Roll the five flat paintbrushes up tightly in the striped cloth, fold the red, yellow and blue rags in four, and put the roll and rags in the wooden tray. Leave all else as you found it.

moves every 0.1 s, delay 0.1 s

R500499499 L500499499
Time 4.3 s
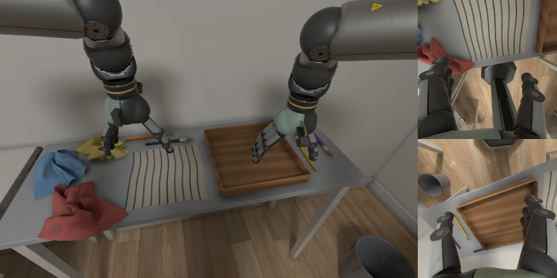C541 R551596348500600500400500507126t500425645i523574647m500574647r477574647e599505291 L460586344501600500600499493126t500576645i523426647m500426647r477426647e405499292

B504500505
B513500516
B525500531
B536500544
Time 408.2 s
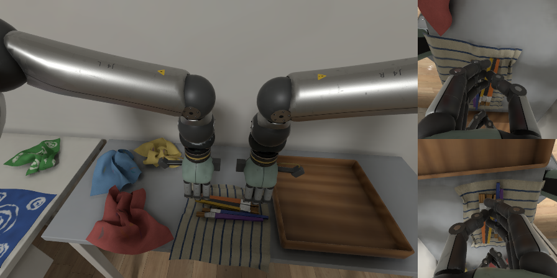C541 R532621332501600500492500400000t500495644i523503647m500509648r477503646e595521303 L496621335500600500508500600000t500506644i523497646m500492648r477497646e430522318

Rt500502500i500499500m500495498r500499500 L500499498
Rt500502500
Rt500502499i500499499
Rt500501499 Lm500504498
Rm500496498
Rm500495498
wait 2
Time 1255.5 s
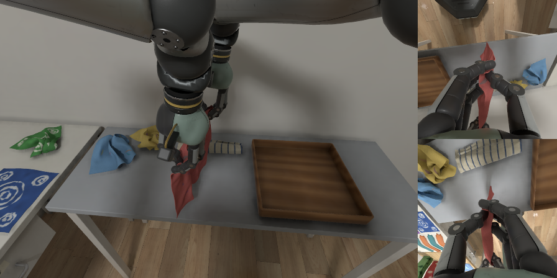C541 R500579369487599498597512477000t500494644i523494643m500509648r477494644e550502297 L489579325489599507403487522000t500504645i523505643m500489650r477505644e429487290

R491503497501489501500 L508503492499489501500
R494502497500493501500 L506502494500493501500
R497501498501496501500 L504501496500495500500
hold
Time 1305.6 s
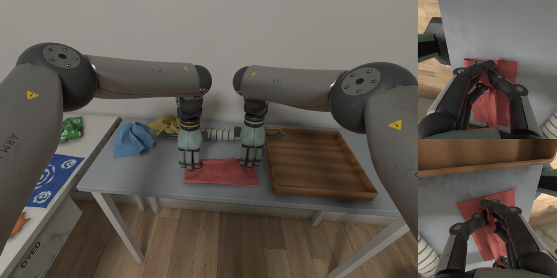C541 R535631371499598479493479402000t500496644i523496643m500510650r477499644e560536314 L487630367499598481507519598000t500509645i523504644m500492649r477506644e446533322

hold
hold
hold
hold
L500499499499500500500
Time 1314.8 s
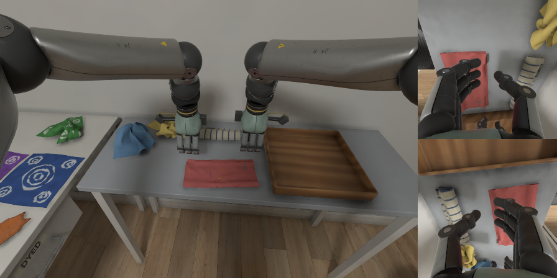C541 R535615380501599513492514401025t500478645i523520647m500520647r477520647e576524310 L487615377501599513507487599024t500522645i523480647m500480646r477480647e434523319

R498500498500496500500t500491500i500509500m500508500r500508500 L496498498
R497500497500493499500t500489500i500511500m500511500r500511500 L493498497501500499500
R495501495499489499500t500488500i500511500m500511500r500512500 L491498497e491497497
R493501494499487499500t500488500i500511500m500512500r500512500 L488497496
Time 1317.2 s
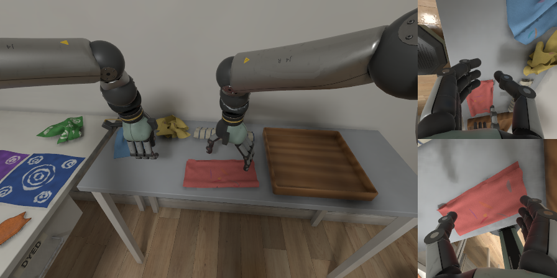C541 R517620368499600503594502465117t500432645i523566646m500566646r477565646e563519309 L455611368508598520506480598024t500522645i523480647m500480646r477480647e399522304

R493501495499485500500 L489499491502499499500
R494502495499485500500 L489499490
R494503495499484499500 L489499489502500499500
R494508494499487499500 L488499490e488502490
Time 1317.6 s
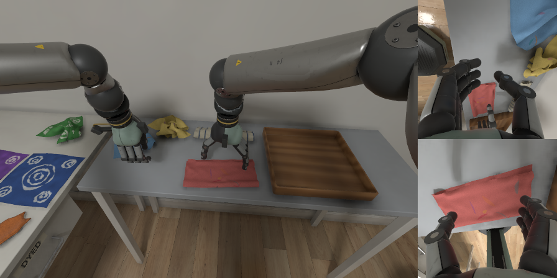C541 R513621366500600501599500488117t500432645i523566646m500566646r477565646e560520309 L450611364509597522505477597024t500522645i523480647m500480646r477480647e392523299

R495514495500491499500e494513505 L488499490502500499500e489501490
R498519497500496500500e498519508 L491499492
R501522499e498520508 L492500492
R502517499500500500500e498515505 L494500494501500500500
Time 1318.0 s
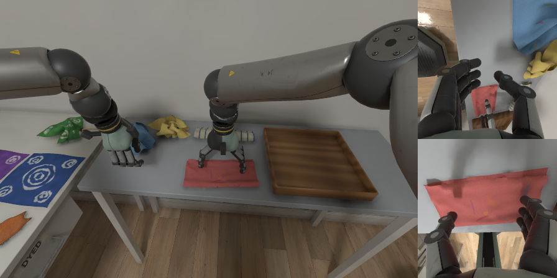C541 R512628365501600500600499500117t500432645i523566646m500566646r477565646e558523311 L445611361510596525505475597024t500522645i523480647m500480646r477480647e386524294

R501510498 L497499496
hold
R501500499
L501499499
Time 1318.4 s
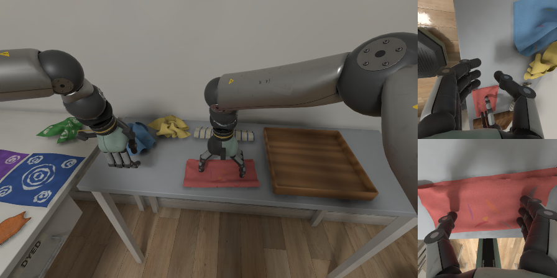C541 R512632365501600500600499500117t500432645i523566646m500566646r477565646e558527312 L444611360510596526505474596024t500522645i523480647m500480646r477480647e384525292

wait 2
R500500499
hold
R501501498
R501501498
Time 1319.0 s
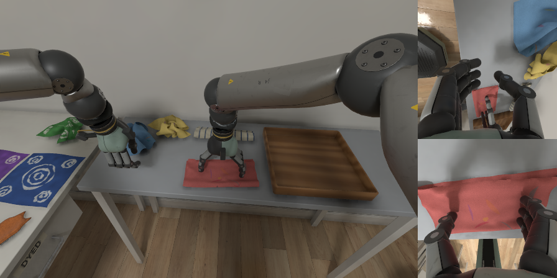C541 R512632365501600500600499500117t500432645i523566646m500566646r477565646e558527312 L443611360510596525505474596024t500522645i523480647m500480646r477480647e384525292

R501501499
R501501499
R501501499
R501501499
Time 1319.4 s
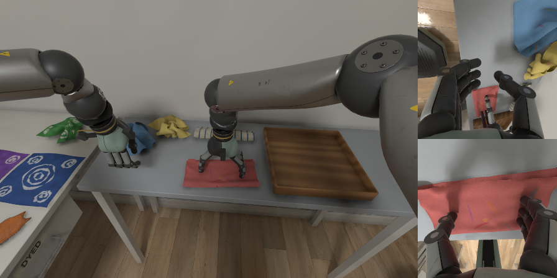C541 R512633365501600500600499500117t500432645i523566646m500566646r477565646e558528312 L443611360510596525505474596024t500522645i523480647m500480646r477480647e384525292

R501501499
hold
R501500499
hold
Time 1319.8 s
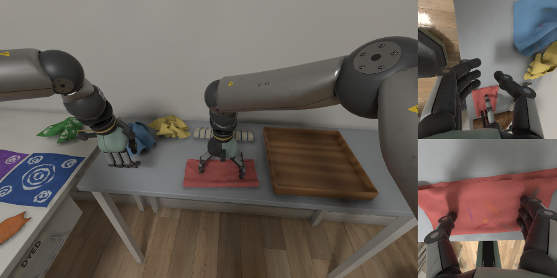C541 R512634365501600500600499500117t500432645i523566646m500566646r477565646e558528312 L443611360510596525505474596024t500522645i523480647m500480646r477480647e384525292

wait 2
R500500498500502500500
R500500498500505500500
R499501499500510500500
R499501499500513500500
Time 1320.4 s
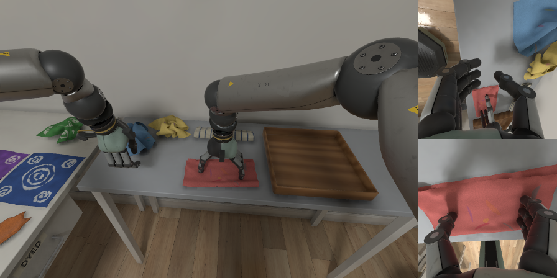C541 R511634365501600500600499494117t500432645i523566646m500566646r477565646e558529312 L443611360510596525505474596024t500522645i523480647m500480646r477480647e384525292

R498500498500514500500
R499500498500515499500t500501500
R499501498500515499500
R500501498500515500500
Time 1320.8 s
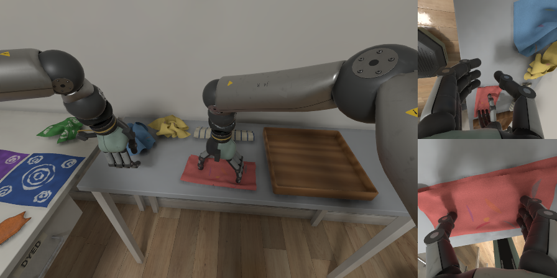C541 R510634365501600500596499473117t500432645i523566646m500566646r477565646e558530313 L443611360510596525505474596024t500522645i523480647m500480646r477480647e384525292

R501500499500515500500
R501500499500515499500 L501499499
R502501498500515499500
R502501497500515500500
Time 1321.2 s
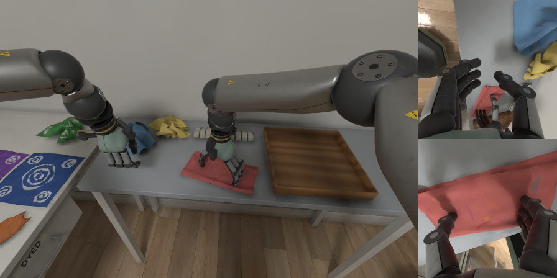C541 R510634365501600500588499452117t500432645i523566646m500566646r477565646e559532314 L443611360510596525505474596024t500522645i523480647m500480646r477480647e384525292

R504501498500515500500t500501501
R505500498500515499500
R505501498500515499500t500501501
R506501497500515499500
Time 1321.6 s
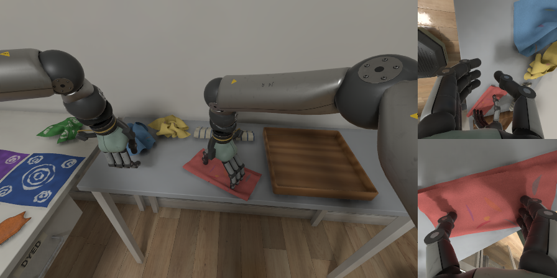C541 R511634364500600500575500434117t500432645i523566646m500566646r477565646e561534314 L443611360510596525505474596024t500522645i523480647m500480646r477480647e384525292

R507501497500515500500
R508501497499515500500t500502501
R509501497499515499500
R510501497500515499500
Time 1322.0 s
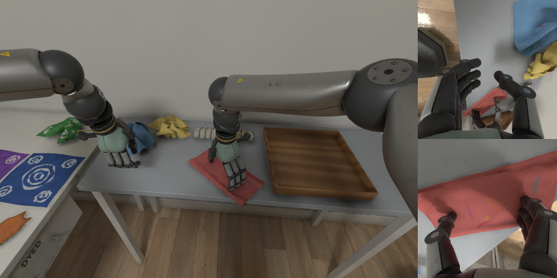C541 R514634364500600500558500419118t500431645i523566646m500566646r477565646e565535314 L443611360510596525505474596024t500522645i523480647m500480646r477480647e384525292

R510501497500515500500t500503501
R512500497499515500500
R513501496499515500500
R513501496499515500500
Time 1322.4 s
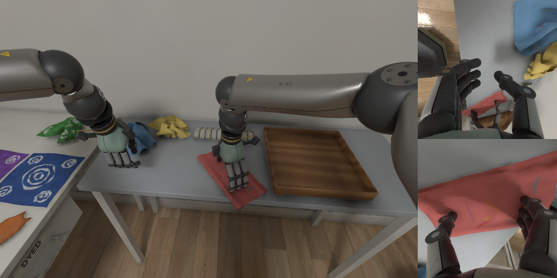C541 R518634363500600500539500408117t500432645i523566646m500566646r477565646e569536314 L443611360510596525505474596024t500522645i523480647m500480646r477480647e384525292

R513501497499515499500
R514501497499515499500
R515501496500515500500t500503500
R515501496500515500500
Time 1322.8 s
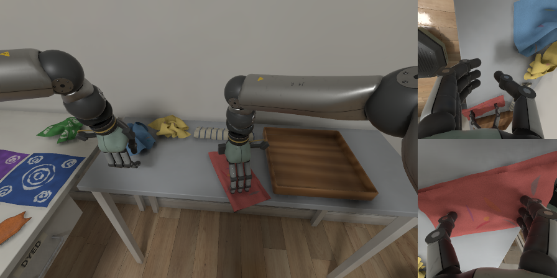C541 R523634362500600500517500401117t500432645i523566646m500566646r477565646e574538314 L443611360510596525505474596024t500522645i523480647m500480646r477480647e384525292

R516501496499515500500t500502500
R515501497499514500500
R512501497499511500500
R509501497499507500500
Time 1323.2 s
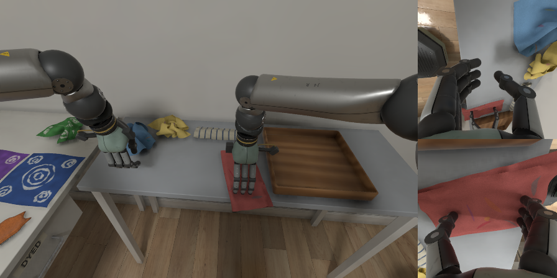C541 R529634362500600500496500400115t500434645i523566646m500566646r477566646e581539313 L443611360510596525505474596024t500522645i523480647m500480646r477480647e384525292

R505501498499503500500t500501500
Rt500500501
Rt500499500
R501501498500500500500
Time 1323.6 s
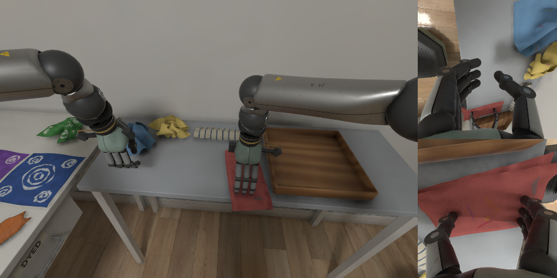C541 R530634361500600499491499400116t500433645i523566646m500566646r477566646e583539313 L443611360510596525505474596024t500522645i523480647m500480646r477480647e384525292

hold
hold
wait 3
Rm500499500r500501500
R500501499499502500500
